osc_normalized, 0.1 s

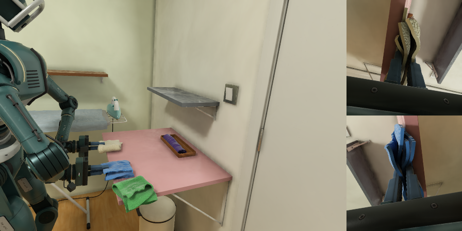R 375 -132 19, 100 1 -8, -8 -2 -100, 9. L 384 134 18, 100 0 -7, 7 0 100, 11. Base. Camera 306 -955 490, 41 88 -26, 91 -40 7

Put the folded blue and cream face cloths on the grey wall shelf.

[0.016, 0.000, 0.052, -0.001, 0.042, 0.000, 0.85, 0.013, 0.000, 0.052, 0.000, 0.044, 0.000, 0.83, 0.000, 0.000, 0.000]
